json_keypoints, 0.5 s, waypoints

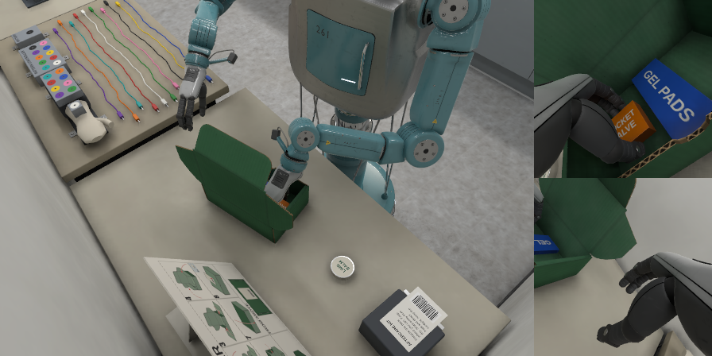R 458 -229 940, 29 11 -95, 88 36 31, 67, tips 15 6 124, 21 88 126, 4 87 126. L 485 77 821, 0 0 -100, -100 -8 0, 48, tips 16 -14 124, 21 -78 125, 4 -78 125. Base. Camera 864 461 1700, -40 -43 -81, -65 75 -8
{"right": {"points": [423.9, -242.4, 1054.3, 419.9, -244.6, 926.8, 496.6, -213.4, 953.4], "thumb": [15.1, 5.8, 124.5], "index": [20.7, 88.1, 125.6], "middle": [4.4, 87.5, 125.7]}, "left": {"points": [484.9, 76.7, 941.2, 450.9, 74.3, 821.2, 519.0, 79.7, 821.2], "thumb": [15.6, -14.5, 124.1], "index": [21.3, -77.7, 125.3], "middle": [4.0, -77.8, 125.4]}, "base": [0.0, 0.0, 0.000]}

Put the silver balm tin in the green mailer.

{"right": {"points": [423.8, -242.5, 1054.0, 419.6, -244.8, 926.4, 496.6, -213.4, 953.2], "thumb": [15.2, 6.0, 124.5], "index": [20.7, 88.6, 125.6], "middle": [4.4, 87.7, 125.7]}, "left": {"points": [483.4, 82.2, 1028.9, 435.6, 79.2, 909.0, 530.9, 86.1, 908.9], "thumb": [15.5, -0.3, 124.1], "index": [21.3, -93.3, 125.3], "middle": [3.9, -93.0, 125.4]}, "base": [-0.5, -0.4, 0.000]}
